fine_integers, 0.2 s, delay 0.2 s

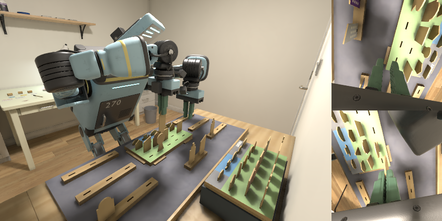R 512 -85 225, 0 -1 -100, 100 1 0, 2. L 527 69 166, 0 0 -100, -100 -1 0, 14. Base. Camera 885 -500 444, -61 71 -36, 75 66 3
51168,-8454,22527,22096,22261,-82,203,52743,6888,16600,22327,-22078,74,1420,0,0,0

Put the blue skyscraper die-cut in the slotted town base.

48954,-1864,21130,22112,22282,-72,0,55713,16298,16316,22355,-22081,26,1420,0,0,0
